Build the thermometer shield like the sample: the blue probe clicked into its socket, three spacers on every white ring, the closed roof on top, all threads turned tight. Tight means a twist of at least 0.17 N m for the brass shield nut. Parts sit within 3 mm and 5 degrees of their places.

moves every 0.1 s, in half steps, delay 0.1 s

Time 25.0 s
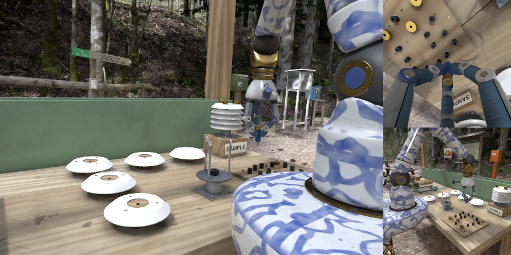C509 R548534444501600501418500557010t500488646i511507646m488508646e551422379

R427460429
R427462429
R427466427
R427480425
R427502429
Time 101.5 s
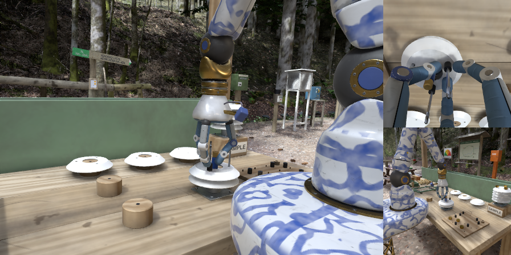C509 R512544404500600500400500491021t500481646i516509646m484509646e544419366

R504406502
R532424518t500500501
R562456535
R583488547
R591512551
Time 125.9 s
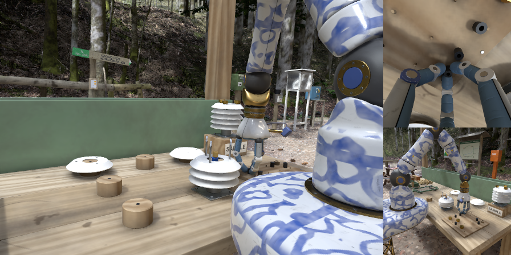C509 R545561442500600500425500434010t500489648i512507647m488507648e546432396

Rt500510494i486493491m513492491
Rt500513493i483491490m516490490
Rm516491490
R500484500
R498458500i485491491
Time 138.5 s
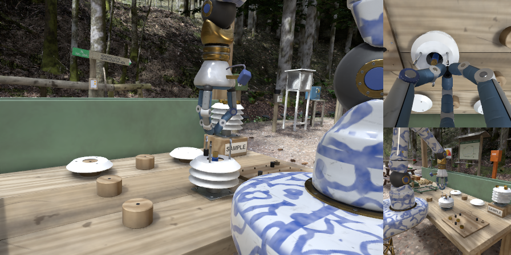C509 R513528404500600500400500491007t500490645i510506645m489506646e555415355

R500514500
R500512500
R500510500
hold
hold
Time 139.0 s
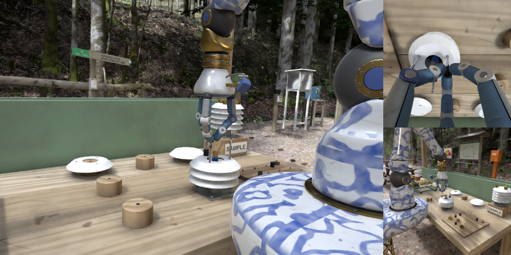C509 R513532404500600500400500491007t500490645i510506646m489506646e552416357

R500500500
hold
R500504500
R500524500t500510495i485493491m517491490
R500548500
R500554500
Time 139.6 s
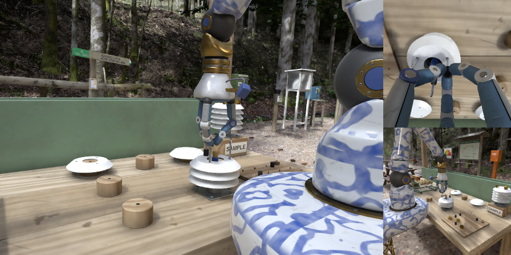C509 R513535404500600500400500491007t500490646i510506646m489506646e551416358

R502548500
R502528500
hold
hold
R500500500
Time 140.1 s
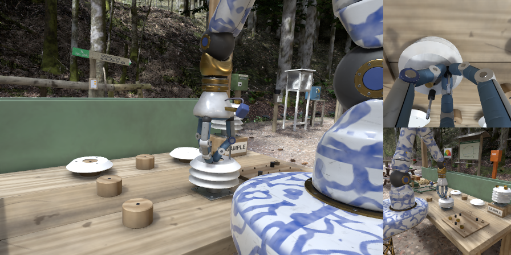C509 R513544404500600500400500491007t500490646i510506646m489506646e544418363

Rt500508496i489494493m513493492
Rt500503499i496498498m505498498
Rt500499500i500501500m499500500
Rt500499500i501501500m499501500
Rt500498500i501501500m498501500
Rt500498500i502501500
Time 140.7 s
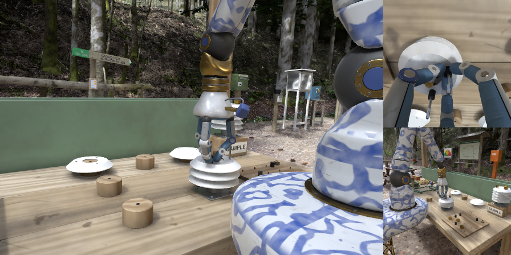C509 R513544404500600500400500491011t500488646i512507646m487507646e544418363

Rt500495500i504502500m496502500
Rt500495500
Rt500496500
hold
R500496500t500499500
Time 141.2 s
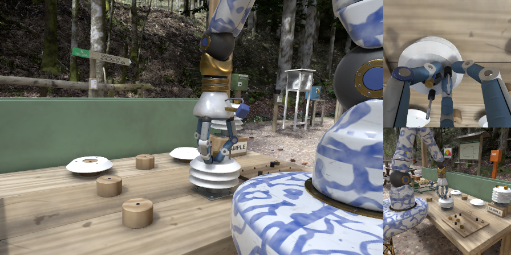C509 R513544404500600500400500491020t500482646i515509646m484509646e544418363

R500474500
R500448500
R502422502t500499500
R508412512
R534442536
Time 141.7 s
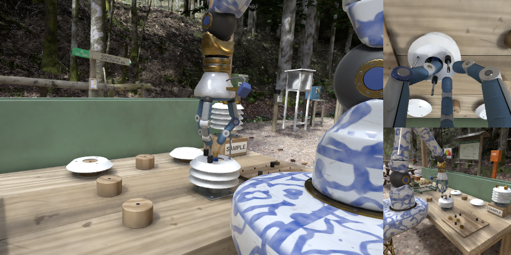C509 R513531404500600501400500491021t500481646i516509646m483509646e551416358

R559482561
R569506573
R571518575
R569528573
R567536571
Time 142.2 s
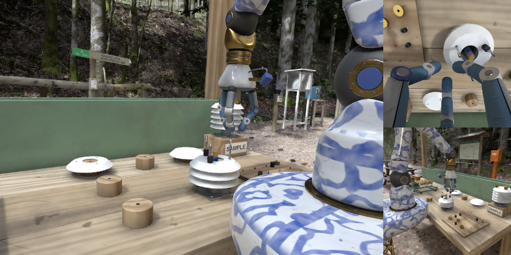C509 R529528421499600500400499491022t500481646i516509646m483509646e554416360

R565542569e471520562
R565546567
R565548567
R565548567
R565548567
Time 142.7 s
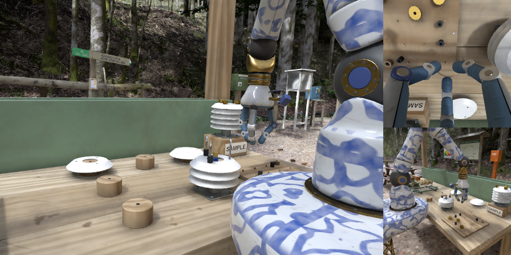C509 R548542442499600499400499491022t500481646i516509646m483509646e548424383

R563548565
R563548565
R559546563
R547536549
R534526536
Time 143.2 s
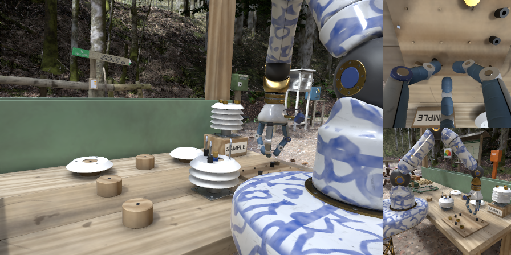C509 R563553457500600499400500491022t500481646i516509646m483509646e551434399

R518514518
hold
hold
R498498500
hold
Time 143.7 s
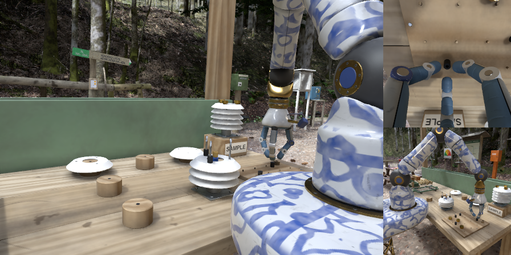C509 R567556461500600500400500491022t500481646i516509646m483509646e553437403

hold
hold
R500512500
R502526500e492516514
R502528500e492518516
R500522500e498512512
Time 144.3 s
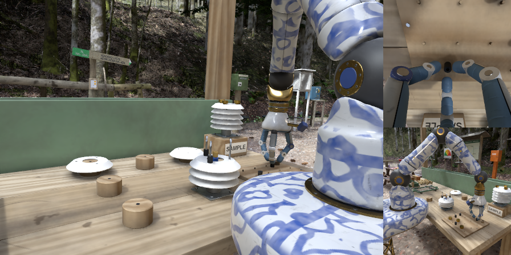C509 R567559461500600500400500491022t500481646i516509646m483509646e553439405

R500512500
hold
hold
hold
Rt500504500i497498500m504498500
hold
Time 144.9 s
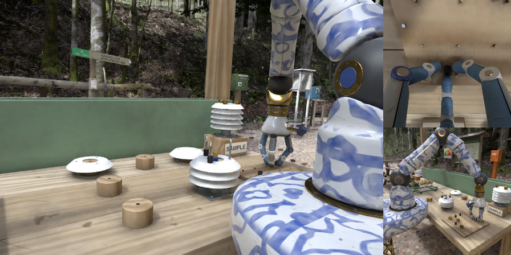C509 R567561461500600500400500491022t500481646i516509646m483509646e552441406

Rt500504500m504498500
Rt500504500i497498500m504498500
Rt500504500i497498500m504498500
Rt500504500i497498500m504497500
Rt500500499i499500500m502499499
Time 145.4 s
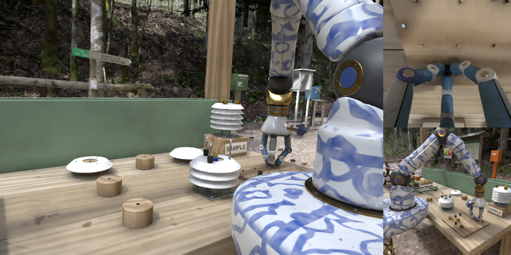C509 R567561461500600500400500491011t500487646i512507647m489507647e552441406

Rt500504497i493496496m507496495
Rt500509495i487493492m513493492
Rt500512494i484491490m515491490
R498488496
R494468492
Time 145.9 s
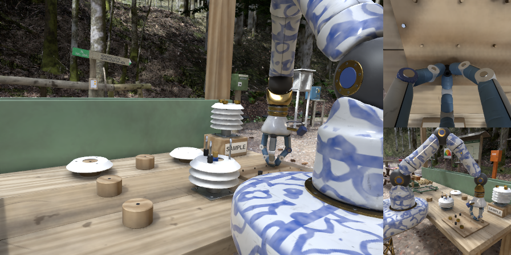C509 R567561461500600500400500491007t500488645i511506646m490505646e552441406

R480452476m514493492
R462448456
R447452441
R443454435
R443454435
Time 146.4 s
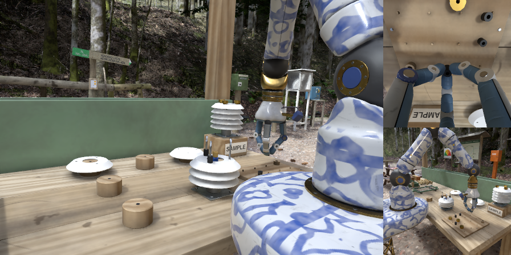C509 R556548448500600501400500491007t500489645i511506646m491505646e549428390

R441454435
R441456435
R441456435
R443456435
R441454435
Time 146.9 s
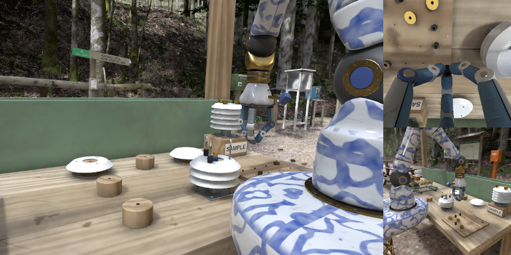C509 R540535430500600501400500491007t500489645i511506646m491505646e550419370

R441458435
R441464435
R449474443
R462484456
R474492472i485490490m514494492
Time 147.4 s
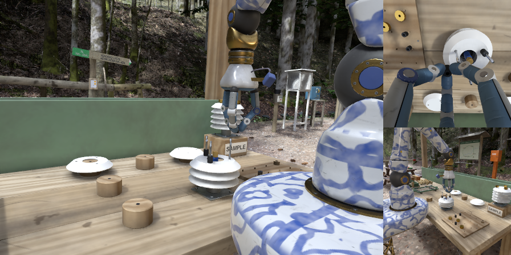C509 R527527415500600501400500491007t500489645i511506646m491505646e556415358

hold
R498500498
hold
hold
hold
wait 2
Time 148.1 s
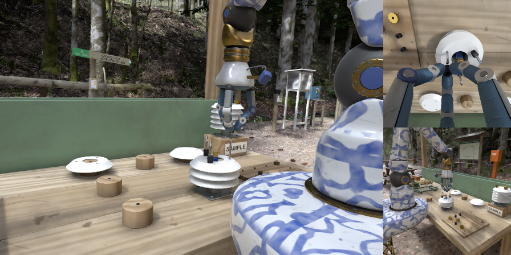C509 R525527413500600500400500491007t500489645i511506646m491506646e556415356

R500508500
R500516500
R498516500
R500514500
R500512500
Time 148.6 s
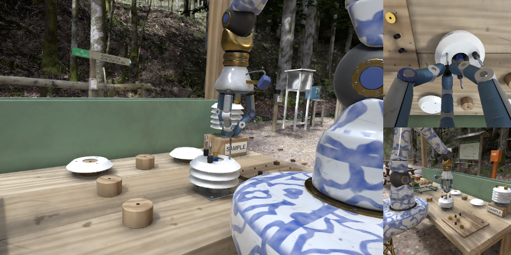C509 R525530413500600500400500491007t500489645i511506646m491506646e555415358

R500510500
hold
hold
R500500500
hold
R500504500
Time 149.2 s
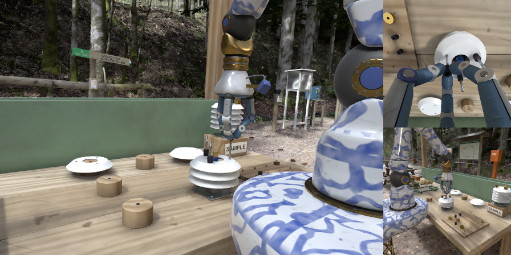C509 R525532413500600500400500491007t500489645i511506646m491506646e554416359

R500524500
R500546500
R500554500
R502548500
R502528500
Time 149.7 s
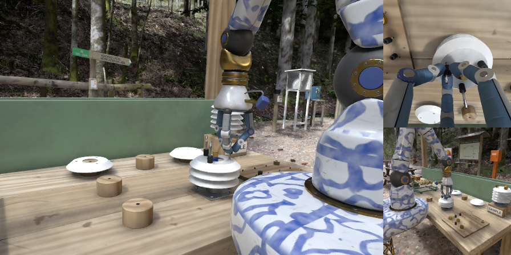C509 R525541413500600500400500491007t500489645i511506646m491506646e549417364

hold
R500500500
R500500500
Rt501508496i488493492m510494494
R500500500500504500500t500503499i496498498m503498499
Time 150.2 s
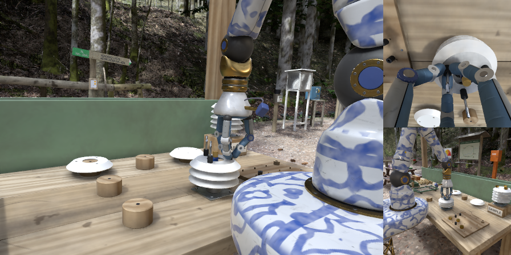C509 R525544413500600500400500491007t500489645i511506646m491506646e547418366

R500500500500506500500t500499500i501500500m500501500
R500500500500508500500t500499500i501500500m499501500
R500500500500508500500t500498500i501501500m499501500
R500500500500508500500t500498500i502501500m498501500
R500496500500506500500t500494500i505503500m494504500
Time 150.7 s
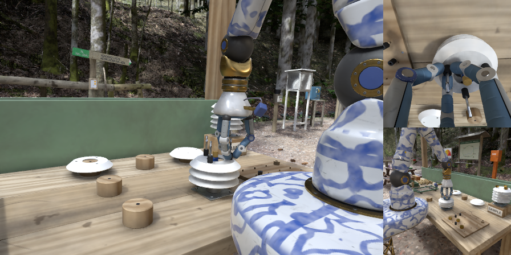C509 R525544413500600500400500497012t500486646i513507646m489507646e547418366

R500472500500504500500t500488500i510506500m489506500
R498442500t500484500i514508500m485508500
R492418502500504500500t500482501i516510501m483509501
R480412506500508500500t500482501i516510501m483510501
R450444513498520500500t500482500i516510500m483510500
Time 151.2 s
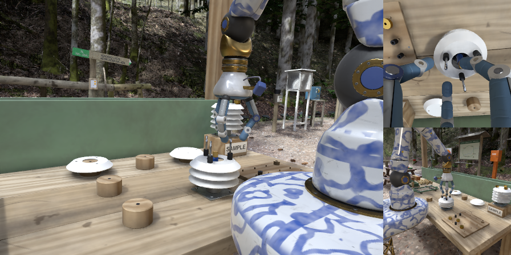C509 R524530413500600500400500502050t500466647i529516647m472516647e553416359

R420482519498532500500t500482500i516510500m483510500
R404504525500536500500t500482500i517510500m483510500
R406510525500538500500t500482500i517509500m484509500
R408512523500538502500t500482500i516509500m484509500e428526527
R406514523500538502500t500482499i516509499m484509499
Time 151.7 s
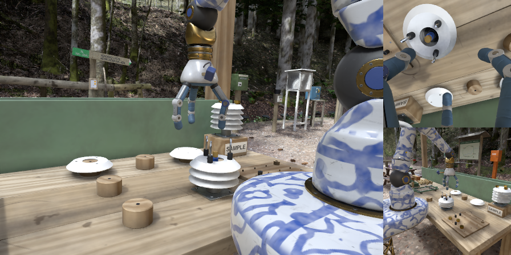C509 R502526419501600500405501532108t500437647i554531647m447531647e543419364

R406516523500538502500
R410522523500538502500t500495500
R412530523502536502500t500499500m498501500
R414536521502536502500
R414538523500538502500
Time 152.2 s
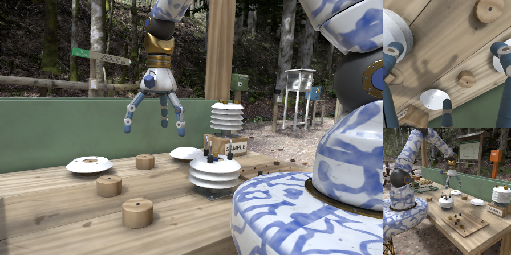C509 R477532425501600500422501563138t500423646i567538646m433539647e524428370

R414540523500538502500
R414542523502538502500
R414542521502538502500
R416540521502536502500
R416540523500536502500
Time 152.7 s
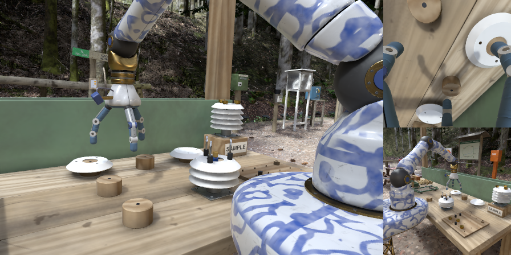C509 R454543431501600500450501586138t500423646i567538646m433538647e506446377

R414540523500538502500
R418540523502536502500
R434532517502528502500
R454524513500520502500
R476512508500512504500
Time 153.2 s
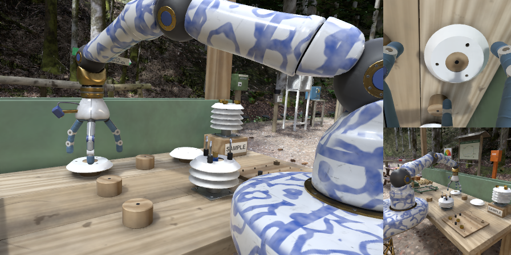C509 R433552436501600500478501598138t500423646i567538646m433538647e493471384

hold
hold
hold
hold
R498518506500498500500
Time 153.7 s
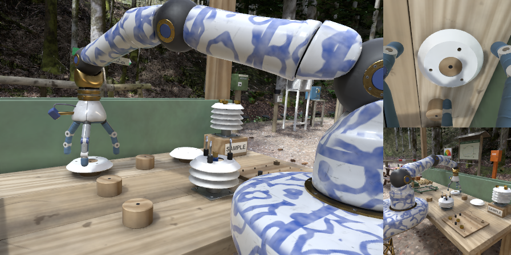C509 R431553437500600500482500598138t500423646i567538646m433538647e493476386

R498536510
R498544508
R500536504
R500522502
hold
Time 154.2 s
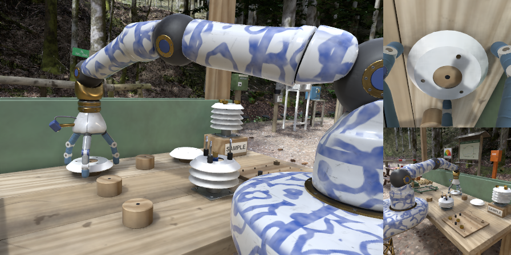C509 R431562438500600500481500598138t500423646i567538646m433538647e492482388

hold
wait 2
Rt500504500i497498500m502499500
Rt500510500i492495500m507496500
Rt500513500i489494500m510494500
Ri489494500m510495500
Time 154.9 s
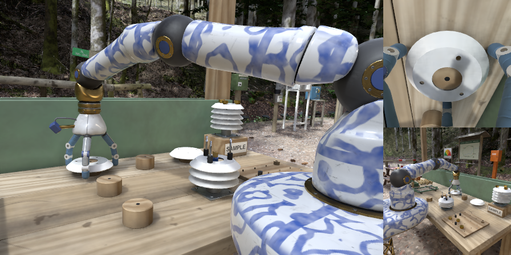C509 R431562439500600500481500598126t500430646i561535646m438536647e492483388

Rt500506500i495497500m508496500
Rt500495501i496498501m503499501
Rt500499502i492495502m507496502
Rm506496502
R502496500t500506501i489495501m510495501
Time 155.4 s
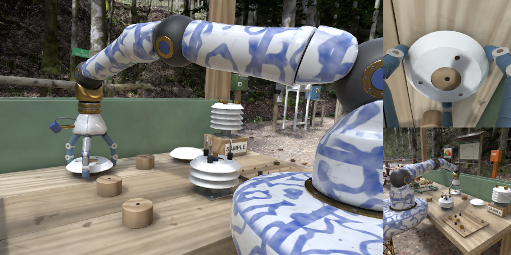C509 R431562439500600500481500598118t500431647i557531647m442533647e492483388

R508476498500498500500t500506500
R518454494500494500500
R542444488500488500500
R566446481500482498500
R582450473500476498500
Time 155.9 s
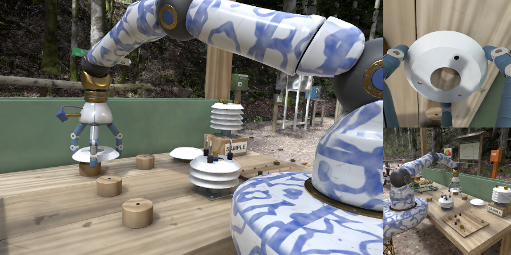C509 R437553437499600500474500597116t500432647i556531647m443532647e494471385

R588454471500474498500e544396460
R588454473500476498500e548410463
R588454473500476498500e554418469
R588456473500476498500e558428473
R588456473500476498500
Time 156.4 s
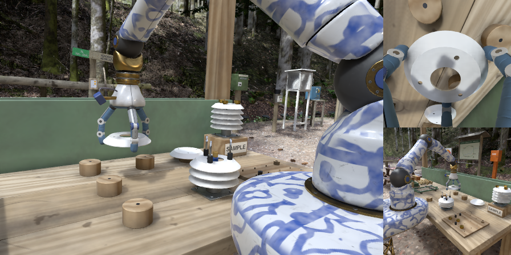C509 R461541429499600500453499588116t500432647i556531647m443532647e507443375

R588454473498474498500
R586456475498474498500
R588462475500476498500
R592470473500476498500
R594482471498476496500
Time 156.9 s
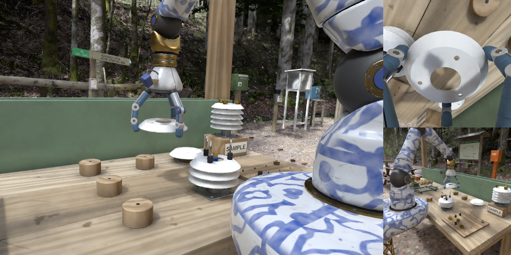C509 R485530421499600501433499574116t500432647i556531647m443532647e526426367

R596492471498476496500
R596498473500476498500
R592498473500476498500
R574498479500482498500
R552500485498488498500
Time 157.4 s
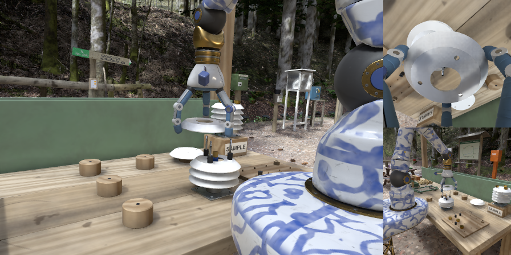C509 R510528413499600500418499558116t500432647i556531647m443532647e546417360

R526500494498494498500
hold
R500500500i492495501m509497501
hold
hold
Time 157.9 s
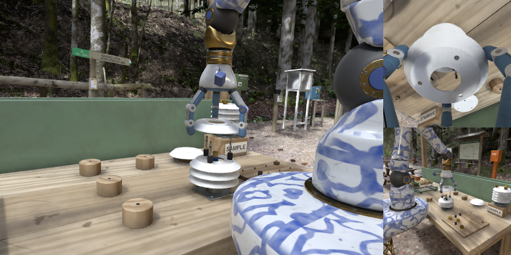C509 R515529412500600500416500554116t500432647i556531647m443532647e550416358

hold
hold
R502520502
R504540502
R504542502
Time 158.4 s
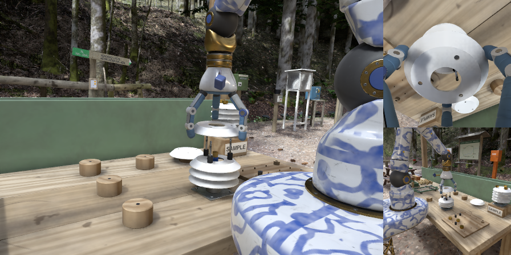C509 R515532412500600500416500554116t500432647i556531647m444532647e549417359

R502532500
R502524500
R500520500
Ri491496501
R500502500
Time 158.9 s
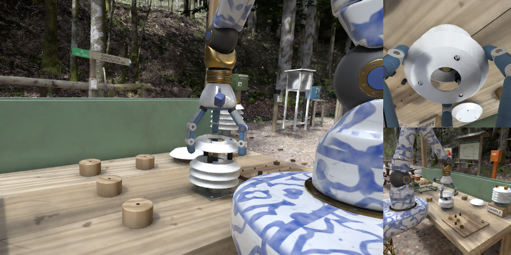C509 R516540412500600499416500554116t500432647i556531647m444532647e543418363

hold
hold
R500514500
R500528500
R500532500
R500526500
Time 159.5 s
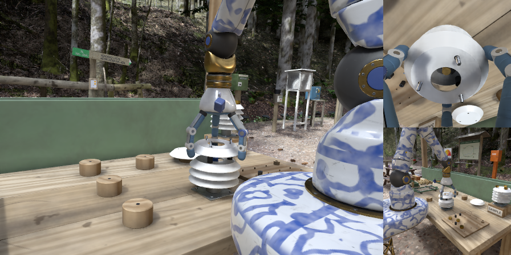C509 R515543412500600500416500554115t500432647i556531647m444532647e541420365

R502516500
hold
hold
hold
R500500500t500504501i493497501m506497501
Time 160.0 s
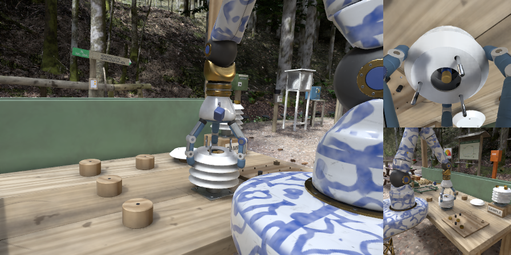C509 R516546412500600499416500554115t500432647i556531647m444532647e539421367

Rt500501500i498499500m502499500
Rt500499500i501500500m499500500
Rt500499500i501501500m499501500
Rt500498500i501501500m499501500
Rt500498500i502501500m498501500
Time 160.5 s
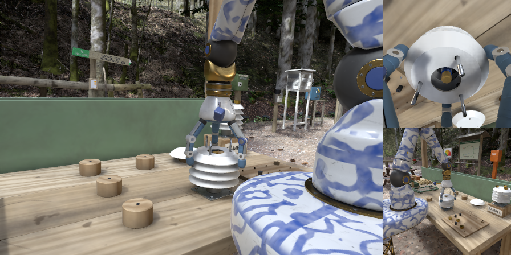C509 R516546412500600499416500554119t500430647i558532647m442533647e539421367

Rt500495500i506504500m495503500
Rt500493500i508506500m492505500
Rt500495500
hold
hold
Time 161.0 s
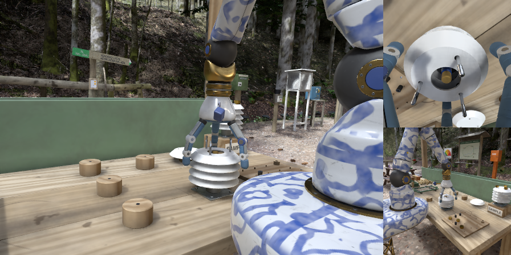C509 R516546412500600500416500554138t500423647i567538646m433538647e539421367

hold
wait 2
R500476500t500503500i497499500m503499500
R500452500t500509500i492496500m508496500
R500442498t500512500i489494500m510495500
R498438500t500510500i490494500m510495500
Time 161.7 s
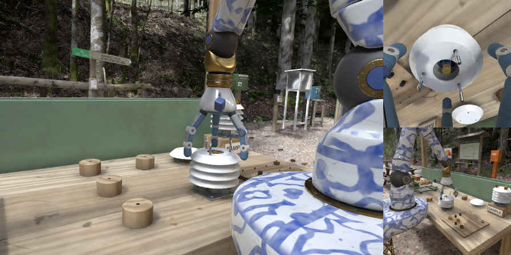C509 R516540412500600500416500554126t500429647i561535647m439535647e542419364

R500436502t500506500i490494500m510494500
R508440502500502500500t500504500i490494500m510494500
R526456506500504500500t500505500i490494500m510494500
R546476511500504500500t500507500i490494500m510494500
R556494515500504498500t500508500i490494500m510494500
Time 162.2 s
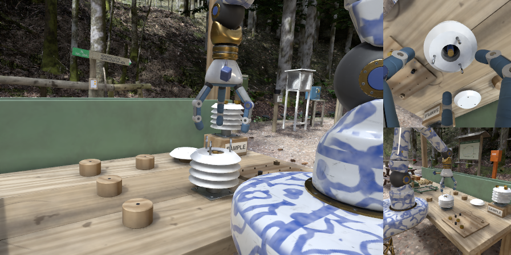C509 R519525413499600500417499556095t500440647i546526647m454527647e553416357

R560502515500506498500t500509500i490494500m510494500
R562506513500506500500t500509500i490494500m510494500
R564508513500506500500t500508500i490494500m511494500
R562506515500506498500t500510500i489494500m511494500
R560508515500506498500t500512500i489494500m511494500
